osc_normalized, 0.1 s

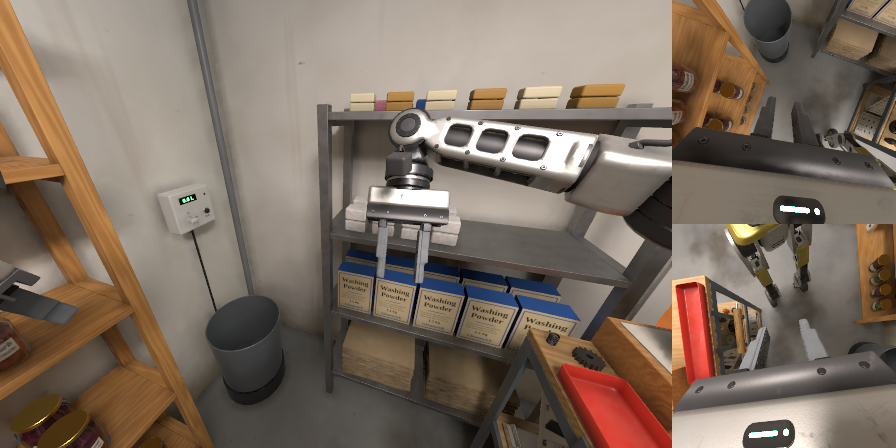R 401 -101 334, -48 13 -87, 25 97 0, 42. L 342 339 329, 48 0 -88, -21 -97 -12, 23. Base. Head -1 25. Camera 133 -2 535, 91 -2 -42, -2 -100 0

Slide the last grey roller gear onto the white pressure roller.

[0.000, 0.000, 0.000, 0.000, 0.000, 0.000, 0.23, 0.000, 0.000, 0.000, 0.000, 0.000, 0.000, 0.58, 0.099, -0.004, -0.079, 0.000, 0.000]
